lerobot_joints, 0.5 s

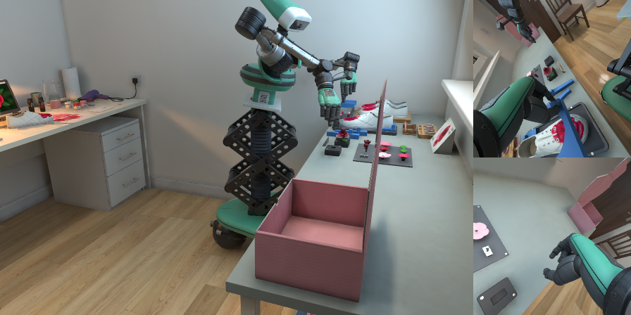R joints 49 138 -63 139 63 -60 108, 262 -536 143, 0 0 -100, 20 -98 0, 13, tips 15 27 124, 15 67 126, 7 43 74, -10 40 66, -22 40 59. L joints 76 30 -67 111 93 -71 -32, 381 -64 149, 1 -7 -100, 27 96 -6, 0, tips 16 -37 124, 17 -58 125, 6 -45 63, -10 -43 56, -22 -42 51. Torso joints 202. Base. Camera 51 -1978 519, -10 94 -34, 99 10 -2
{"right_j1.pos": 49.3, "right_j2.pos": 137.6, "right_j3.pos": -62.9, "right_j4.pos": 139.4, "right_j5.pos": 63.3, "right_j6.pos": -60.5, "right_j7.pos": 107.6, "right_grip.pos": 14, "right_thumb_x.pos": 14.9, "right_thumb_y.pos": 26.9, "right_thumb_z.pos": 124.4, "right_index_x.pos": 14.9, "right_index_y.pos": 67.0, "right_index_z.pos": 125.5, "right_middle_x.pos": 6.6, "right_middle_y.pos": 43.4, "right_middle_z.pos": 74.0, "right_ring_x.pos": -9.9, "right_ring_y.pos": 39.8, "right_ring_z.pos": 65.9, "right_little_x.pos": -21.5, "right_little_y.pos": 39.5, "right_little_z.pos": 59.3, "left_j1.pos": 75.9, "left_j2.pos": 29.9, "left_j3.pos": -66.9, "left_j4.pos": 111.0, "left_j5.pos": 93.0, "left_j6.pos": -71.0, "left_j7.pos": -31.9, "left_grip.pos": 0, "left_thumb_x.pos": 16.3, "left_thumb_y.pos": -37.2, "left_thumb_z.pos": 124.0, "left_index_x.pos": 16.5, "left_index_y.pos": -57.8, "left_index_z.pos": 125.1, "left_middle_x.pos": 6.5, "left_middle_y.pos": -44.9, "left_middle_z.pos": 62.8, "left_ring_x.pos": -10.4, "left_ring_y.pos": -42.7, "left_ring_z.pos": 56.0, "left_little_x.pos": -22.0, "left_little_y.pos": -41.7, "left_little_z.pos": 50.7, "t1.pos": 201.9, "forward.pos": 0.0, "left.pos": 0.0, "turn_left.pos": 0.0}

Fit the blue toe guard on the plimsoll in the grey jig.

{"right_j1.pos": 49.3, "right_j2.pos": 137.6, "right_j3.pos": -62.9, "right_j4.pos": 139.5, "right_j5.pos": 63.3, "right_j6.pos": -60.5, "right_j7.pos": 107.6, "right_grip.pos": 13, "right_thumb_x.pos": 14.2, "right_thumb_y.pos": 26.9, "right_thumb_z.pos": 124.4, "right_index_x.pos": 14.5, "right_index_y.pos": 66.7, "right_index_z.pos": 125.5, "right_middle_x.pos": 6.6, "right_middle_y.pos": 43.4, "right_middle_z.pos": 74.1, "right_ring_x.pos": -9.9, "right_ring_y.pos": 39.7, "right_ring_z.pos": 65.8, "right_little_x.pos": -21.5, "right_little_y.pos": 39.6, "right_little_z.pos": 59.1, "left_j1.pos": 68.2, "left_j2.pos": 32.0, "left_j3.pos": -71.4, "left_j4.pos": 113.6, "left_j5.pos": 86.8, "left_j6.pos": -65.5, "left_j7.pos": -34.9, "left_grip.pos": 0, "left_thumb_x.pos": 19.5, "left_thumb_y.pos": -62.3, "left_thumb_z.pos": 112.9, "left_index_x.pos": 20.8, "left_index_y.pos": -31.8, "left_index_z.pos": 112.7, "left_middle_x.pos": 6.4, "left_middle_y.pos": -44.4, "left_middle_z.pos": 63.5, "left_ring_x.pos": -10.2, "left_ring_y.pos": -42.6, "left_ring_z.pos": 55.9, "left_little_x.pos": -21.4, "left_little_y.pos": -41.3, "left_little_z.pos": 51.2, "t1.pos": 201.9, "forward.pos": 0.0, "left.pos": -0.1, "turn_left.pos": 0.0}
